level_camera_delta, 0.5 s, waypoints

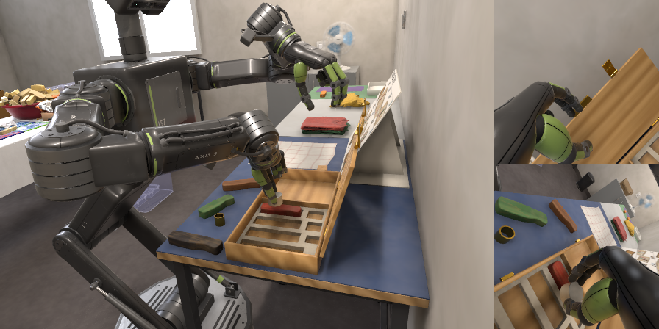R 25 357 690, 24 96 9, -9 -7 99, 25, tips 14 27 124, 23 64 125, 6 69 125, -10 43 56, -22 42 51. L 149 162 723, 18 98 -11, -78 21 59, 44, tips 15 -17 124, 24 -76 125, 6 -77 125, -10 -40 66, -21 -39 60. Base. Camera 446, -3 37 93, 100 9 0

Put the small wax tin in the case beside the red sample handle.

R599524517500524499485t501518495i499493498m500490497r500500500l501500500 L504571609507525508501t500501500i500500500m500500500r500500500l500500500 B500500500
